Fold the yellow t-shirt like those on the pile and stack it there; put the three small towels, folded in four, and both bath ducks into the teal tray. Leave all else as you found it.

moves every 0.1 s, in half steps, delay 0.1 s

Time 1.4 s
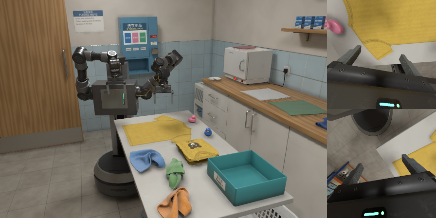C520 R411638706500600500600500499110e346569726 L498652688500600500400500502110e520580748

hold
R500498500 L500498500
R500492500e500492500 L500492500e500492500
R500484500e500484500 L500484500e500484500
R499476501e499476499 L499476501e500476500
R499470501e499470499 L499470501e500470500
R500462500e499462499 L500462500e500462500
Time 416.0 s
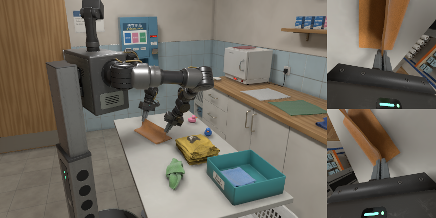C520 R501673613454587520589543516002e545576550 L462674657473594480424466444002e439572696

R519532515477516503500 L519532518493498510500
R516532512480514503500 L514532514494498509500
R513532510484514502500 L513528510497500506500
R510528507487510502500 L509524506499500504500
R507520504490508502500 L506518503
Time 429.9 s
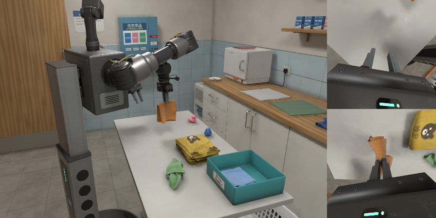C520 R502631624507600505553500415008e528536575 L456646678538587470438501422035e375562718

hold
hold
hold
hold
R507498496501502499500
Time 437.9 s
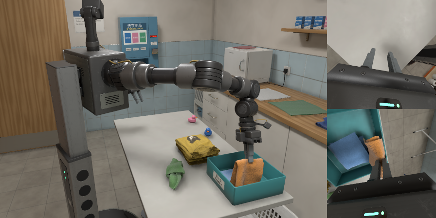C520 R585647478505595469530469409008e537555470 L456646678538587470438501422035e375562718

R506520491
R503524494497500500500
R499528501496500499500e507518510
R497528509494500497500e507520510
R495528514494500497500
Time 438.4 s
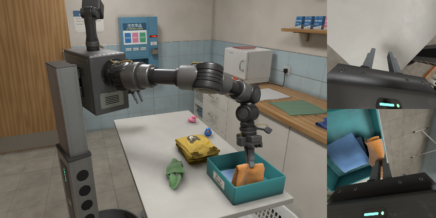C520 R586652477505595468529468410008e538558471 L456646678538587470438501422035e375562718

R495522520494500497500
R492518526494500497500
R491512530
R492510531496500499500
R491510530
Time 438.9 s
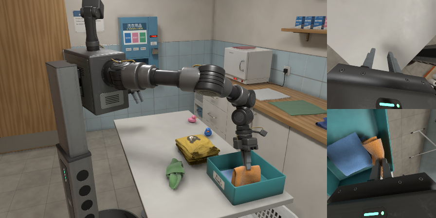C520 R585657482507593464529464411008e541560475 L456646678538587470438501422035e375562718

R491508533
R491506533
R491506533499500499500
R489506531499498499500
R491506530
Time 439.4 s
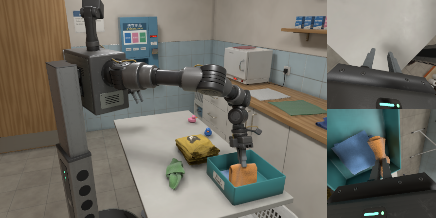C520 R583659489507593463529463412008e543561480 L456646678538587470438501422035e375562718

R492504528501500499500
R493504524
R495502520
R495500514
hold
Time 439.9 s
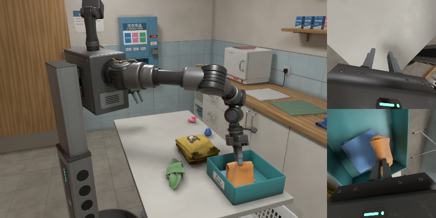C520 R581661496508593463529463412008e544562484 L456646678538587470438501422035e375562718

hold
R500500500
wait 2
R499502507
R496504513
R495510523501500499500
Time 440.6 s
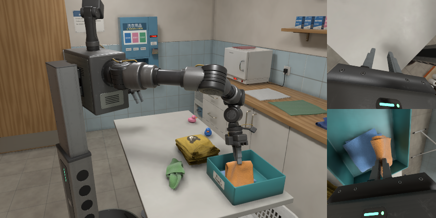C520 R580661497508593463528463412008e545562484 L456646678538587470438501422035e375562718

R493514527504500499500
R492518531
R492518531504498499500
R492520531504498499500
R492522531506500500500
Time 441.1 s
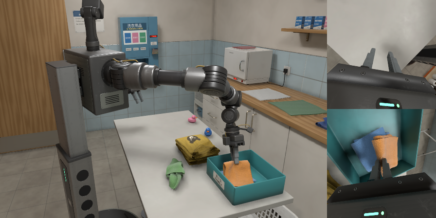C520 R579664503509593465529464411008e546564488 L456646678538587470438501422035e375562718

R492524531506500500500
R492526528507500501500e506508517
R492528526507500501500
R492530526508500500500
R493532521508500500500e499530499
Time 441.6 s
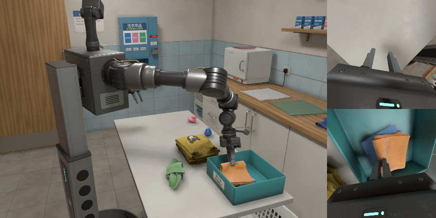C520 R577670510509595470529468410008e547566491 L456646678538587470438501422035e375562718

R495532517510500501500e497528494
R496526510509500503500e496524490
R497518509507500501500e499514496
R497510506
hold
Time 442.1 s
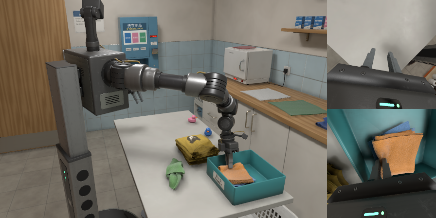C520 R576677514508597476529475408007e547571491 L456646678538587470438501422035e375562718

hold
hold
R500500500504500501510
R499498504509500503518
R497496506514500505500
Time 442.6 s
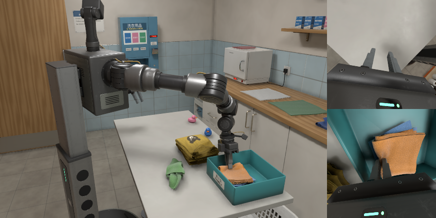C520 R576678515507597478529477407009e547572490 L456646678538587470438501422035e375562718

R497492509518500507512
R497486506518500507500
R499480507520500505500
R497476503516500504500
R499472499511500503500
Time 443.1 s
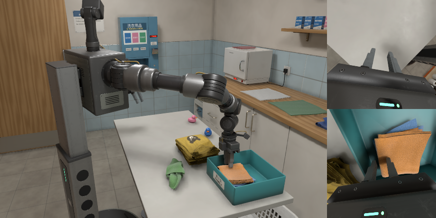C520 R575675516503600492530492405028e544570483 L456646678538587470438501422035e375562718

R498460493510500504500
R496452485510500504504
R494444475
R491444469504500501504
R488446461
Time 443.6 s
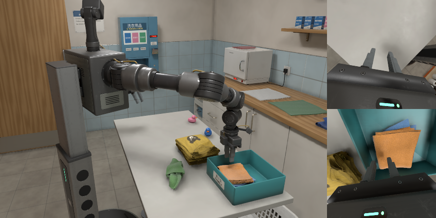C520 R574664513501600499530499405032e540566474 L456646678538587470438501422035e375562718

R485450455
R484454451
R482460452
R485472458499500501503
R488482469
